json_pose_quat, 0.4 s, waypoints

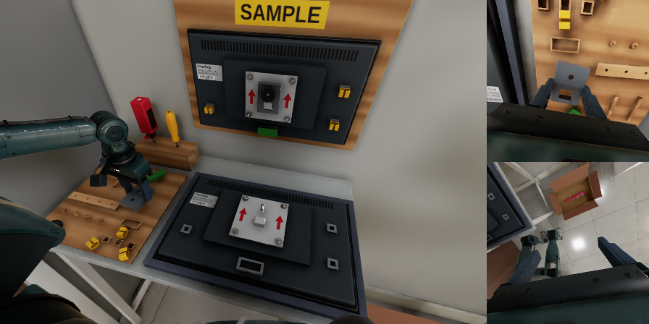R 305 -325 317, 0 -1 -100, 0 -100 1, 110. L 369 464 53, 0 -1 -100, -2 100 -1, 53. Base. Head 24 41. Camera 106 35 530, 69 31 -66, 41 -91 0
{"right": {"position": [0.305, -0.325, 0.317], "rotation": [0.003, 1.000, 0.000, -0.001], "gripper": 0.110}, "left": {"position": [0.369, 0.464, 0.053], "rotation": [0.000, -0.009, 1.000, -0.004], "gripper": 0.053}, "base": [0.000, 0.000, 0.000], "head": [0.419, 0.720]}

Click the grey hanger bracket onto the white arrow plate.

{"right": {"rotation": [0.000, 1.000, 0.000, 0.000]}, "left": {"position": [0.381, 0.387, 0.095], "rotation": [0.000, 0.328, 0.945, -0.003], "gripper": 0.045}}
